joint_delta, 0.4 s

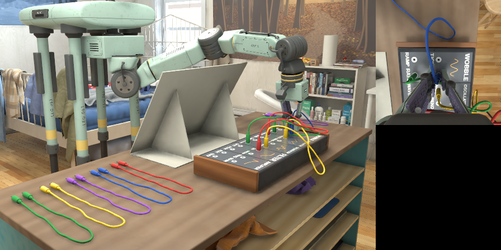R joints -41 115 107 65 -110 -90 -109, 846 148 80, 0 18 -98, 100 0 0, 10. Torso joints 602. Base. Camera 1338 -927 368, -64 73 -24, 76 65 0

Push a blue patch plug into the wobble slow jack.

R502492504498502502501495 B500500500
